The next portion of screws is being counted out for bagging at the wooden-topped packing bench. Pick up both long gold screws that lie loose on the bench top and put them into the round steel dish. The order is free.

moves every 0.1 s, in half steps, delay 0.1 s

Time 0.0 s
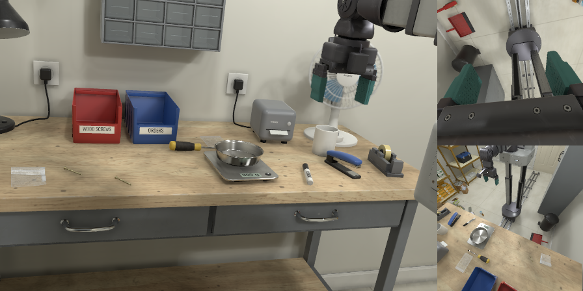C519 R570544472500600500597500525094e579495449

hold
B505500500
B516500500
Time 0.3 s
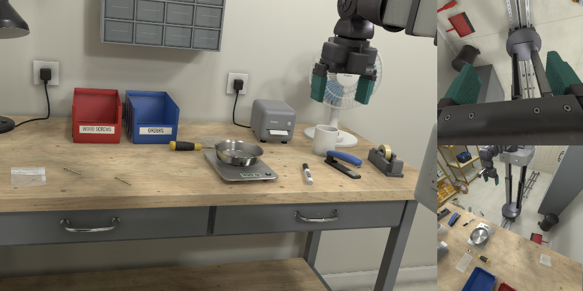C519 R570544472500600500597500525094e579495449

B532501500
B546501500
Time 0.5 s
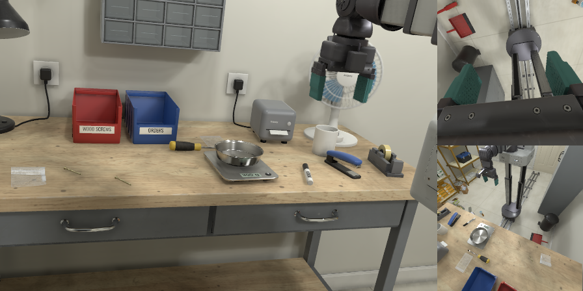C519 R568543477500600500597500525094e578495455

B556500500
B559501500
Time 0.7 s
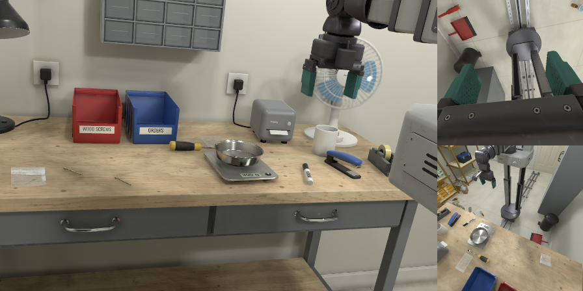C519 R565544489500600500597500525094e575495466

B556501500
B547500500
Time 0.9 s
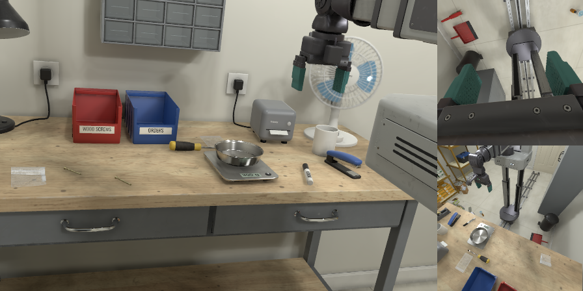C519 R562544501500600500597500525094e571495478

B536501500
B520501500
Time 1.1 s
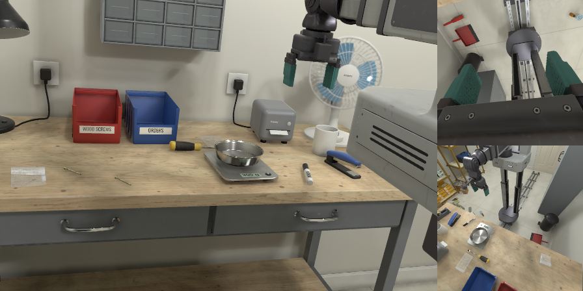C519 R559544509500600500597500525094e569495486

hold
hold
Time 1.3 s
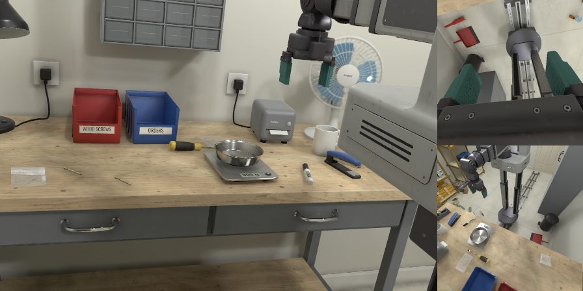C519 R559544511500600500597500525094e569495488

hold
hold
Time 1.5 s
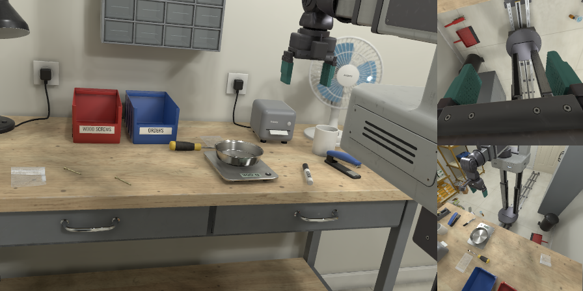C519 R559543510500600500597500525094e569495487

hold
hold
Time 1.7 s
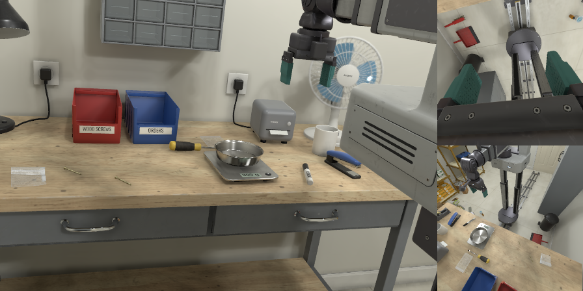C519 R559544510500600500597500525094e569495487

hold
R472500501504494501460
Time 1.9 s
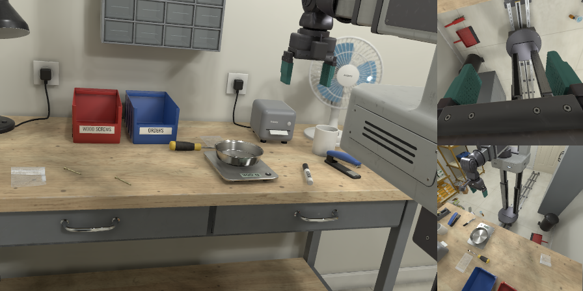C519 R559544510500600500597500525094e569495487

R438500503510488504460
R408498503514482505460
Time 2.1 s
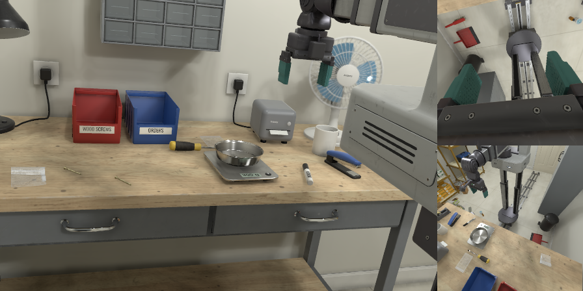C519 R554544511499600503596500529094e565495486

R393498503519480506500
R386496505520478507460
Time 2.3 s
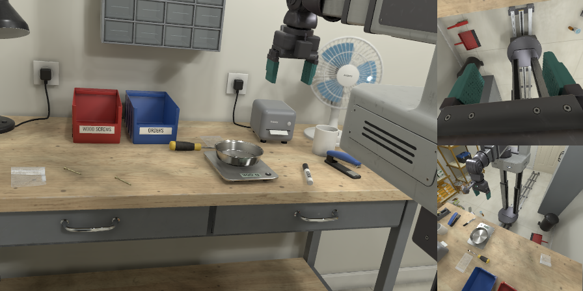C519 R544543511497600509594500535077e557495485

R383494505520478510460
R380494505519478512467
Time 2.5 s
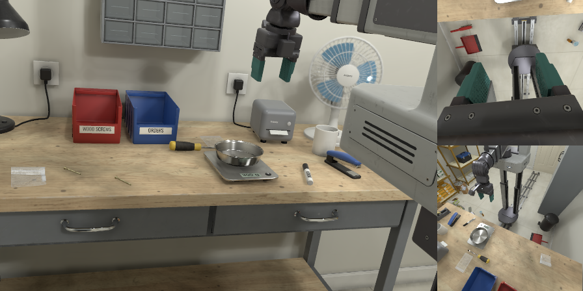C519 R535543511495599514592499540063e553495484

R381492503519478512500
R380490505519478512500
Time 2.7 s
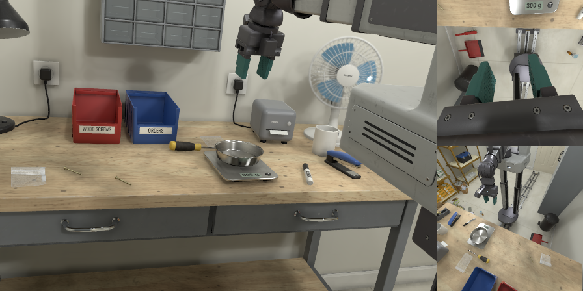C519 R520542512489597521587500549041e541495482

R381490503519476512500
R378488504518476513500
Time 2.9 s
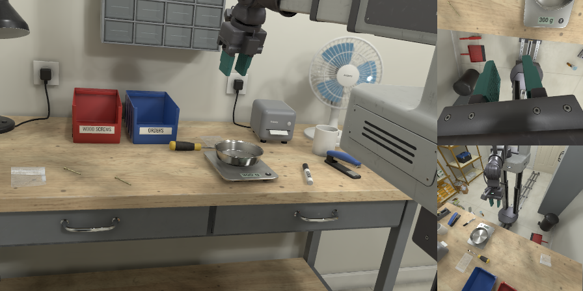C519 R509541512484595526583499555035e533495481

R380488502516476515500
R378486504516478515500
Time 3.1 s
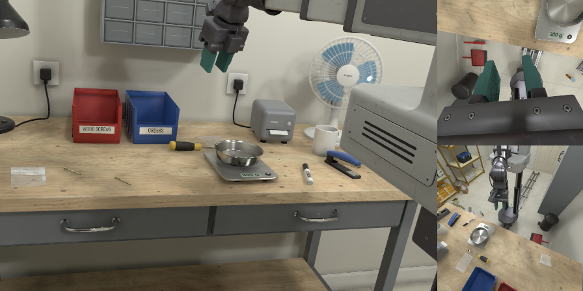C519 R500540512479594529580500560035e529495480

R381484503516478515500
R380484502516478515500
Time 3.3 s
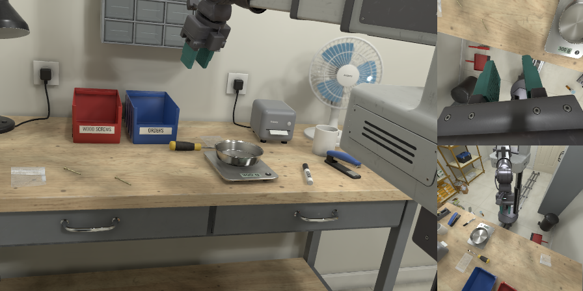C519 R488539513473591532575500566035e522495480

R380482502515476516500
R380480502514476518500
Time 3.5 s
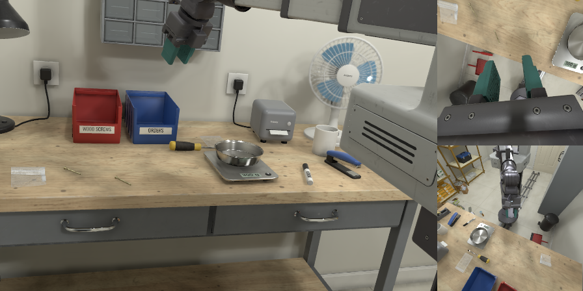C519 R474537513464587534569500573035e510495480

R383480502514478518500
R402482501511482515500
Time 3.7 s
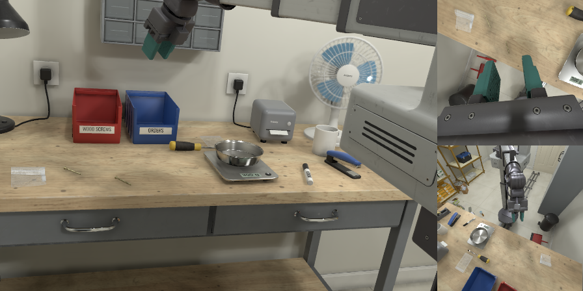C519 R462535513457583535563500578035e503495480

R426486501509486511500
R459492501505492507500
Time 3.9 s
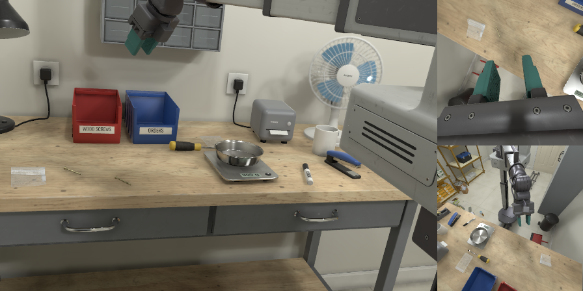C519 R456534513453581535560500580035e500495480

hold
hold
